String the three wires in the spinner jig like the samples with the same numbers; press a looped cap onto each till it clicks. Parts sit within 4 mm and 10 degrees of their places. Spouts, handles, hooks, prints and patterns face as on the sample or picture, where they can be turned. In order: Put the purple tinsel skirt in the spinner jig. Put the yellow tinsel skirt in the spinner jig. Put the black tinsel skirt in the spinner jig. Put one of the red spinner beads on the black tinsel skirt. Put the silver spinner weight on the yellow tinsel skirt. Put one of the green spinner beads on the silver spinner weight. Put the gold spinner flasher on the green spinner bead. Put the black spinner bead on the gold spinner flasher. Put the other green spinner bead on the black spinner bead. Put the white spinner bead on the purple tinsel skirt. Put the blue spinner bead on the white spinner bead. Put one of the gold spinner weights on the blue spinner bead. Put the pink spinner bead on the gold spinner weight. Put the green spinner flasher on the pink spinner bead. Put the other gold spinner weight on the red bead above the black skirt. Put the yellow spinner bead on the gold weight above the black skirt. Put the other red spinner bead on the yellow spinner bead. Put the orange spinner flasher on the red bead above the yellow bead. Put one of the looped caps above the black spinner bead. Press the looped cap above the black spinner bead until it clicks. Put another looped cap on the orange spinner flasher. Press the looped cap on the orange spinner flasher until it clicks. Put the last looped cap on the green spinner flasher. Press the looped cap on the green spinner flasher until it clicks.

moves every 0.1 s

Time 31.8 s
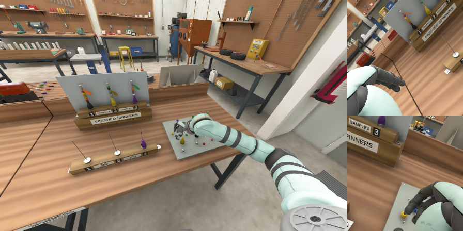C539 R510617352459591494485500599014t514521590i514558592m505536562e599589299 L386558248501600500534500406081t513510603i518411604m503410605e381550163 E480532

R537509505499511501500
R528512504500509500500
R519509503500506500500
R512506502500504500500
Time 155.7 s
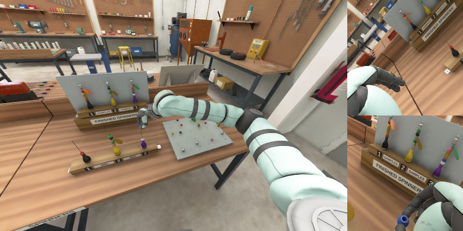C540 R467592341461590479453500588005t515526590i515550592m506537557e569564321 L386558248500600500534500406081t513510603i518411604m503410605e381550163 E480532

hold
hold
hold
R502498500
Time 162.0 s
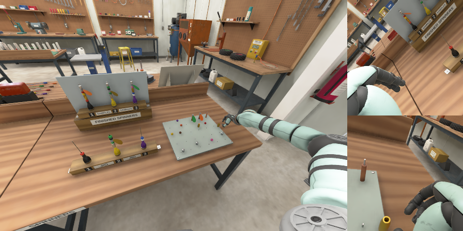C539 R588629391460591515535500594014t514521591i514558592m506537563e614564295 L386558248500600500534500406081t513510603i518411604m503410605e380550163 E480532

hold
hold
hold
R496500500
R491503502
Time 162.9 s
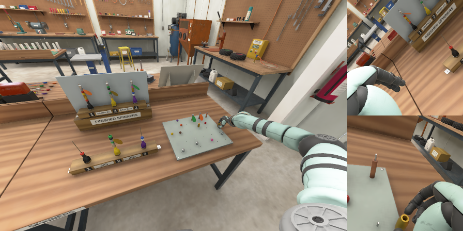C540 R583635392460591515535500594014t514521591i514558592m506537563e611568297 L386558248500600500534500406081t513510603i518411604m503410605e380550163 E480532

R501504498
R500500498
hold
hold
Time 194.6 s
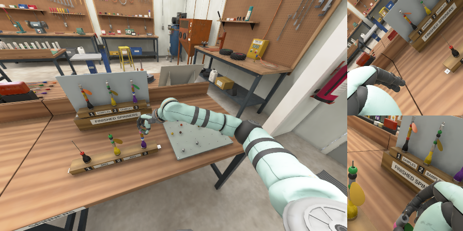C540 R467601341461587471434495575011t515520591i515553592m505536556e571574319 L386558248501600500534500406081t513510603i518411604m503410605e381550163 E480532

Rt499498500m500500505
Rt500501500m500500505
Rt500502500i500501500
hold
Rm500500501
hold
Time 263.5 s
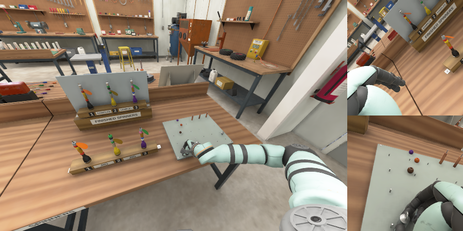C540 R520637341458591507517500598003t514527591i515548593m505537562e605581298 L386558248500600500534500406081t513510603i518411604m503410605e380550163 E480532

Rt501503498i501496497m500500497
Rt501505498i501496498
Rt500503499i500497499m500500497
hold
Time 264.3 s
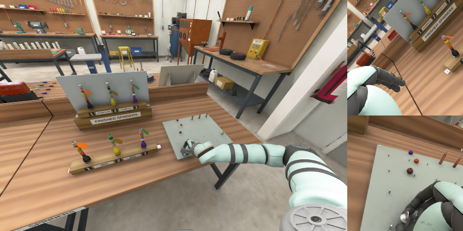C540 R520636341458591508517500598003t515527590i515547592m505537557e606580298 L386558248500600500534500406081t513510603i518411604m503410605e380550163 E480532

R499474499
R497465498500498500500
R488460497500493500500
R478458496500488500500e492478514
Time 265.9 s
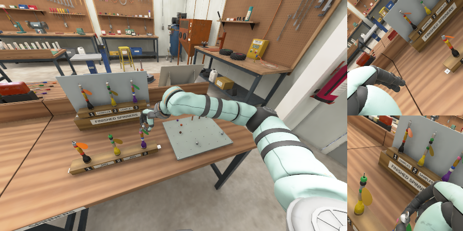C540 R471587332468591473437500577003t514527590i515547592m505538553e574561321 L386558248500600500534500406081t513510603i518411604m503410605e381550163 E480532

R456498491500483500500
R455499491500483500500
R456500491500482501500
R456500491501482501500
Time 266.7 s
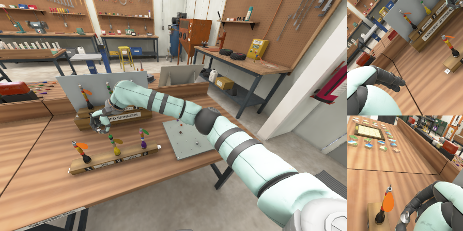C540 R431587324487591460405500532003t514527590i516547592m505538553e530562318 L386558248500600500534500406081t513510603i518411604m503410605e381550163 E480532

R460500492501485500500
R464499493501486501500
R470500494501488501500
R482503494501493500500
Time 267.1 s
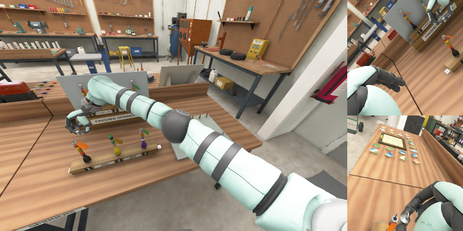C540 R415587321496591458400500510003t514527590i516547592m505538553e504555303 L386558248500600500534500406081t513510603i518411604m503410605e381550163 E480532

R496502496501497500500e472482471
Re488491488
hold
Rt501503499i500496498
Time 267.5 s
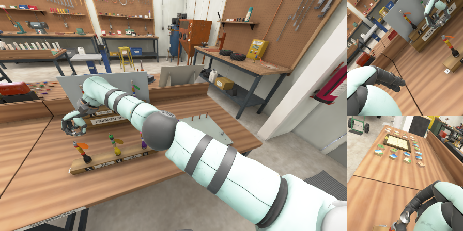C539 R413588320497591458400500507003t514527590i516547592m505538553e497550296 L386558248500600500534500406081t513510603i518411604m503410605e381550163 E480532

R502499499t501502499i500497498m500499501
R502499498m500499502
Rm500499503
hold
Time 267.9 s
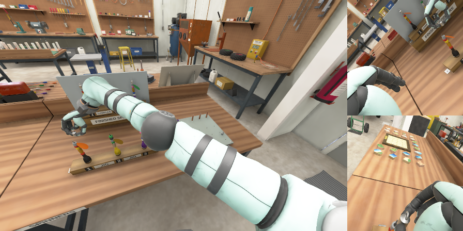C539 R413588320497591459400500507003t515526590i515547592m506537556e496550296 L386558248501600500534500406081t513510603i518411604m503410605e381550163 E480532

hold
R508498501e511508515
R514498503500499500500e524516526
R523499506500498500500e529517528
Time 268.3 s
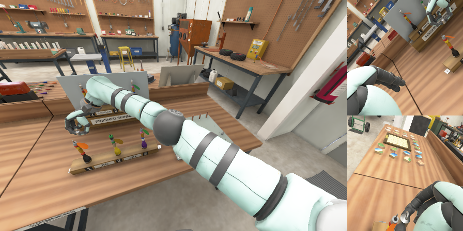C539 R416588322498591459400500506003t515526590i515547592m506537556e502553302 L386558248501600500534500406081t513510603i518411604m503410605e381550163 E480532

R530497509500498500500
R535497510500497500500t501504499i501496498
R537498511500496500500m500500499
R533500511500496500500t501505499
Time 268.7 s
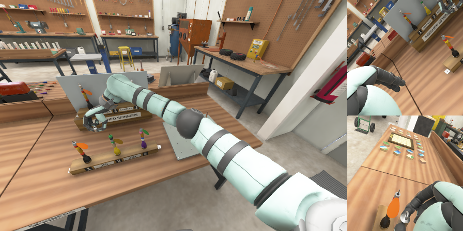C540 R431588327499592460400500502003t515527590i516547592m506537556e517560313 L386558248501600500534500406081t513510603i518411604m503410605e381550163 E480532

R527503509i501495497m500501498
R519505506t500504499
R512505503t500502499i500497498
R506502500500499500500m500500501
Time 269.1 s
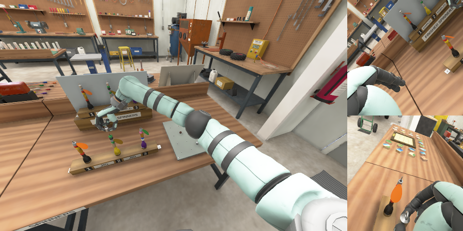C540 R438590330500591459400500501003t515526591i515547592m506538554e525563316 L386558248501600500534500406081t513510603i518411604m503410605e381550163 E480532

Rm500499502
R501499499
hold
hold
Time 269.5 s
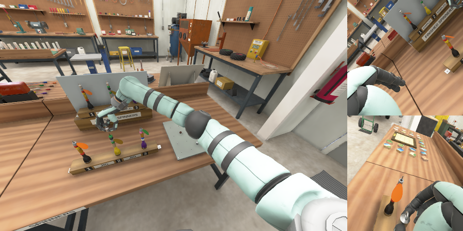C539 R438591330500591460400500500003t515526591i515547592m506537556e525564316 L386558248501600500534500406081t513510603i518411604m503410605e381550163 E480532

R501502500500499500500
R500506500500498500500
R500507500
R500507499500499500500
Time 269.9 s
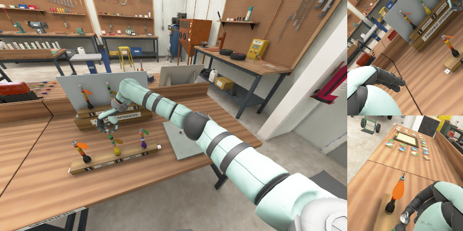C540 R437594330501591459400500498003t515526591i515547592m506537556e523564315 L386558248501600500534500406081t513510603i518411604m503410605e381550163 E480532

R501505499
R502504500
R502504499
R501505499
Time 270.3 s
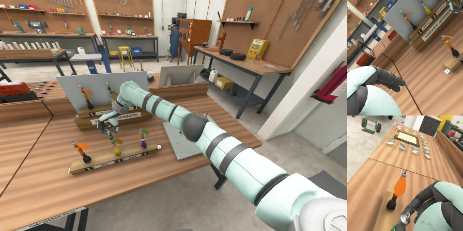C539 R437597330501591459400500498003t515526591i515547592m506537556e523566315 L386558248500600500534500406081t513510603i518411604m503410605e381550163 E480532

R501503499
hold
hold
Rt500502500i500499500
Rt500500501i500500501
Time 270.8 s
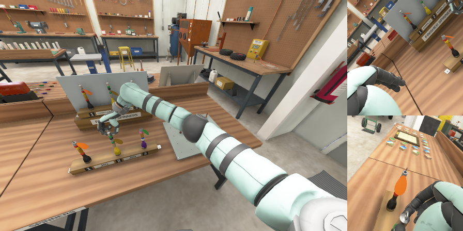C539 R437597330501591459400500498003t515526591i516547591m506537556e523567315 L386558248501600500534500406081t513510603i518411604m503410605e381550163 E480532

Rt500499500i500501500
Rt500498500i500502500
Rt500497499i500503499
Rt500497500i500503500
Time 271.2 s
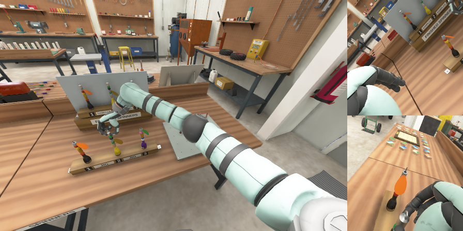C540 R437597330501591459400500498006t515524591i515549592m506537556e523567315 L386558248501600500534500406081t513510603i518411604m503410605e381550163 E480532

Rt499492501i499510500m500500502
Rt499495500m500500504
Rt499498499i499507500m500500505
Ri499503500
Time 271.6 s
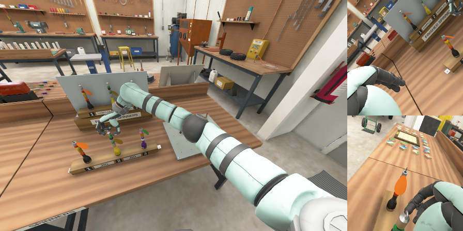C540 R437597330501591459400500498017t514518591i515558592m506536560e523567315 L386558248500600500534500406081t513510603i518411604m503410605e381550163 E480532

Rm500500502
hold
Rm500500501
hold
R502495499
R502488499
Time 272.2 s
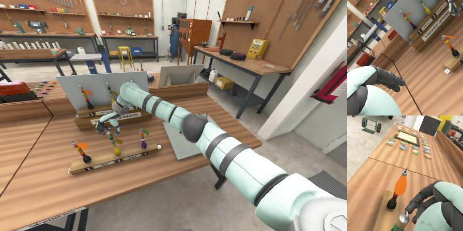C540 R437597330501591459400500498017t514519590i514560592m505536562e523566315 L386558248501600500534500406081t513510603i518411604m503410605e381550163 E480532

R502485499501502500500
R502487497503507500500
R503491496505510499500
R504495495505512499500
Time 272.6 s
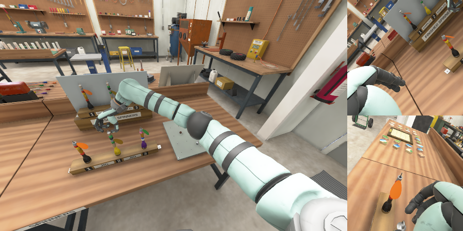C540 R437592329499593463400501507017t514519590i514560592m505536562e527565317 L386558248501600500534500406081t513510603i518411604m503410605e381550163 E480532

R504497495505513499500e517496507
R503498495506513499500
R503498494506513499500
R503499494506513499500
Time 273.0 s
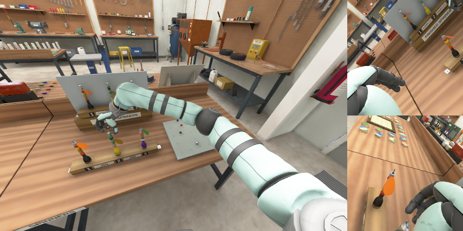C539 R438592328494596473404501527017t514519590i514560592m505536562e534563320 L386558248501600500534500406081t513510603i518411604m503410605e381550163 E480532

R503499495505512499500
R503499496504511499500
R502502497503508499500
R501506498502504500500
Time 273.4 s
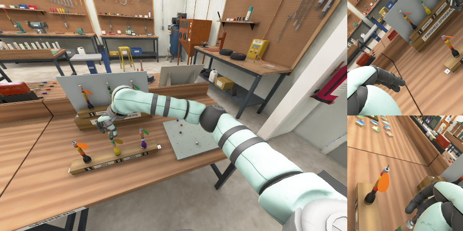C539 R438593326491598480409501542017t514519590i514560592m505536562e537561321 L386558248501600500534500406081t513510603i518411604m503410605e381550163 E480532

R501508499
R501508500
R501511500
R500513500
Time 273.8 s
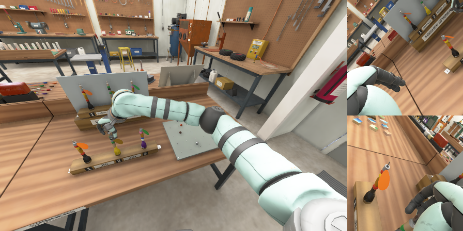C539 R438595327490598482410499543017t514519590i514560592m506537559e537562321 L386558248500600500534500406081t513510603i518411604m503410605e381550164 E480532

R501514500m499500505
Rm499499506
hold
Rm500499508
hold
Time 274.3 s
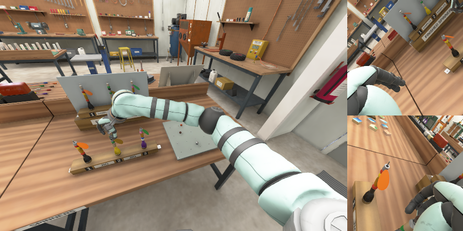C539 R437595327490598483410499543016t514519590i514560592m505536557e536563321 L386558249500600500534500406081t513510603i518411604m503410605e381550164 E480532

R503509498t500501500i500499500m500500507
R503503498t500503500i500496499m500501504
R503498500497500500500t500505499i501495498m500501500
R502492504496500501500t500505499i501495499m500500498
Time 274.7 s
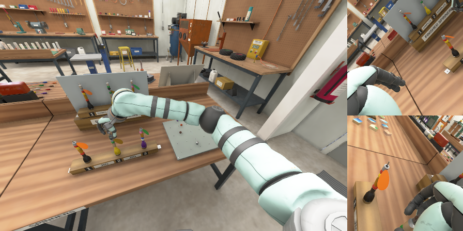C540 R438594327490598480410500543011t514522590i515556590m505537558e537562321 L386558248501600500534500406081t513510603i518411604m503410605e381550163 E480532

R501492508494500502500t500500501i500502501m500500502
R499498509493500503500t500498501m500500505
R499506507494500503500
R500510503m500500502
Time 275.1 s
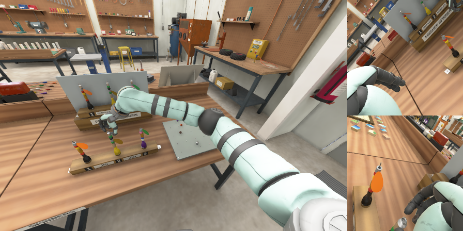C539 R437595330487595472410501543013t514521591i514558592m505537562e536564320 L386558248500600500534500406081t513510603i518411604m503410605e381550163 E480532

R501508500
R502503499
hold
hold
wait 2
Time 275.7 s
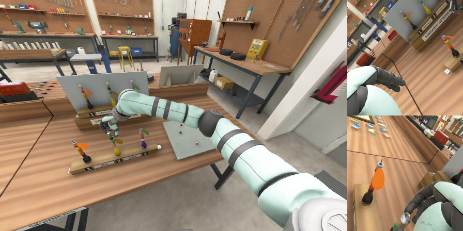C539 R437597330487595472410500543014t514521591i514558592m505537562e537565320 L386558248501600500534500406081t513510603i518411604m503410605e381550163 E480532

hold
R502498500
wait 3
Rt500505500i500495500
hold
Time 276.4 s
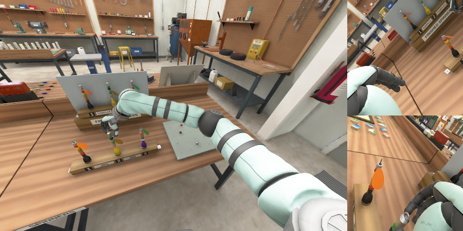C539 R437597330487595472410500543010t514523591i514556592m505537562e537565320 L386558248501600500534500406081t513510603i518411604m503410605e381550163 E480532

Rt501504500i501495500
Ri501495500
Ri500495500
Rt500497500i500495500
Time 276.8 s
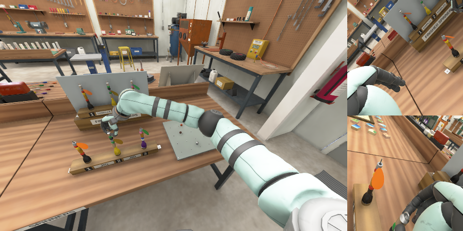C539 R437597330487595472410500543005t515526591i515550592m505536562e537565320 L386558248500600500534500406081t513510603i518411604m503410605e381550163 E480532

Ri501495500
hold
Rt500503499i500498498
Rt500507498i500495497m500500498
Rt501509497i501494496m500500497
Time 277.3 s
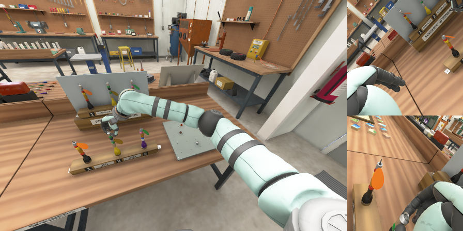C540 R437597330487595472410501543003t514526590i515547592m505537561e537565320 L386558248501600500534500406081t513510603i518411604m503410605e381550163 E480532

Rt500505498i501495497
Rt501506498i502493497m500500497
hold
Ri501492496m500500497
Rt501507497
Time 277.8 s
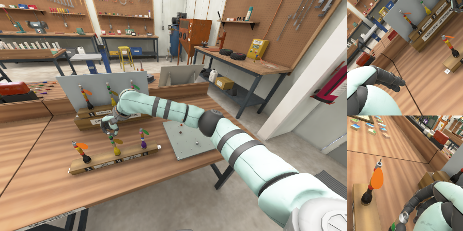C540 R437597330487595472410500543002t515527590i517547592m505537557e537565320 L386558248501600500534500406081t513510603i518411604m503410605e381550163 E480532

Rm500500497
hold
R502499499500503500500
R502499499500506500500m500501498
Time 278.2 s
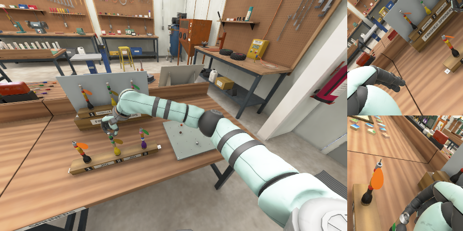C540 R437597330486595472411501545002t514527590i515547592m505537554e537565320 L386558248501600500534500406081t513510603i518411604m503410605e381550163 E480532

R502499499500508500500
R502499499500509500500
R502499499501510500500
R502499499501509500500
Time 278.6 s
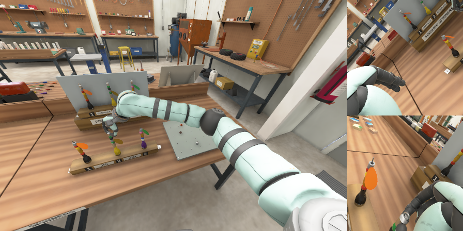C539 R438597331483595474418500557003t514527590i515547592m505538553e538564321 L386558248501600500534500406081t513510603i518411604m503410605e381550163 E480532

R501499499500506500500
hold
R502499499500501500500t502505498i501493496
Rt502503499i501495497
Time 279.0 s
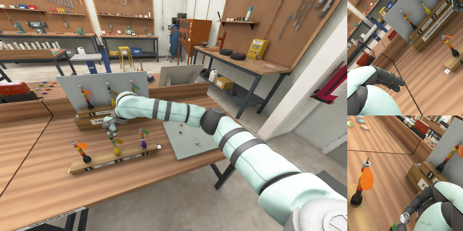C539 R437597331482595476421500561003t514527590i515547592m505538553e538564321 L386558248501600500534500406081t513510603i518411604m503410605e381550163 E480532

Rt502502499i501496497
Rt501503499i501495497
R502499499500501501500i501496498
R502499499500502501500m500500501
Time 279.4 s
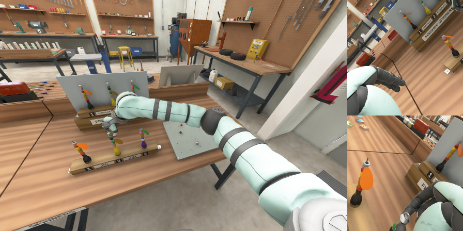C540 R438597331481595476421500562003t515527590i516547591m505538553e539564321 L386558248501600500534500406081t513510603i518411604m503410605e381550163 E480532

R502498499500504500500i501495498
R501498499500507500500t501504499i501494497
R501499499500508500500t501505498m500500499
R502499499500508500500t501503499i500496498
